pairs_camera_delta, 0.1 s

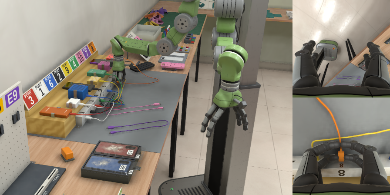R -162 -83 2328, 0 92 40, -21 39 -89, 0, tips 19 -9 130, 18 5 130, -18 13 130, -18 -14 130. L 273 106 1349, -3 91 41, -93 13 -36, 126, tips 18 74 147, 18 -74 147, -18 -74 147, -18 74 147. Base. Camera 893, 3 -91 -41

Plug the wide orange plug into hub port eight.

R: position x=-2 y=-1 z=+0 rotation rx=+0.0 ry=-0.1 rz=+0.1 grip=+26 thumb thumb_x=+0 thumb_y=-13 thumb_z=+0 index index_x=+0 index_y=+17 index_z=+0 middle middle_x=+0 middle_y=+9 middle_z=+1 ring ring_x=+0 ring_y=-8 ring_z=+1 | L: position x=+0 y=+0 z=+0 | base forward=+0 left=+0 turn_left=+0.0
